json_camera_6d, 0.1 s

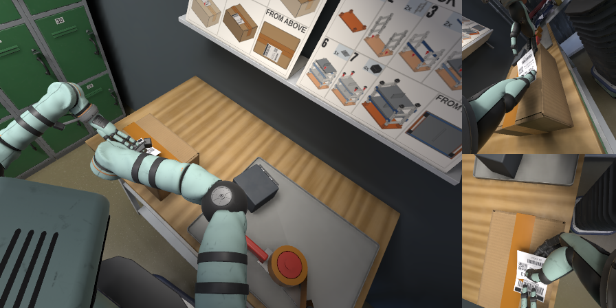R -263 8 756, -12 -49 87, 21 84 50, 29, tips 13 20 104, 18 59 106, 3 64 106. L -406 -37 836, -6 57 82, -96 -25 11, 26, tips 47 -87 63, 23 -120 82, 4 -130 84. Base. Camera 793, 11 -57 -82
{"right": {"position": [-0.263, 0.008, 0.756], "rotation": [0.971, -0.241, -0.003, 0.210, 0.840, 0.501], "gripper": 0.029, "thumb": [0.013, 0.020, 0.104], "index": [0.018, 0.059, 0.106], "middle": [0.003, 0.064, 0.106]}, "left": {"position": [-0.406, -0.037, 0.836], "rotation": [-0.267, 0.779, -0.567, -0.962, -0.250, 0.108], "gripper": 0.026, "thumb": [0.047, -0.087, 0.063], "index": [0.023, -0.120, 0.082], "middle": [0.004, -0.130, 0.084]}, "base": [0.000, 0.000, 0.000]}

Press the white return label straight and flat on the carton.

{"right": {"position": [-0.253, 0.022, 0.747], "rotation": [0.971, -0.240, -0.003, 0.209, 0.841, 0.499], "gripper": 0.029, "thumb": [0.013, 0.021, 0.104], "index": [0.017, 0.059, 0.105], "middle": [0.003, 0.064, 0.107]}, "left": {"position": [-0.410, -0.032, 0.845], "rotation": [-0.266, 0.774, -0.575, -0.956, -0.289, 0.054], "gripper": 0.010, "thumb": [0.047, -0.087, 0.063], "index": [0.023, -0.116, 0.086], "middle": [0.003, -0.106, 0.104]}, "base": [0.000, 0.000, 0.001]}
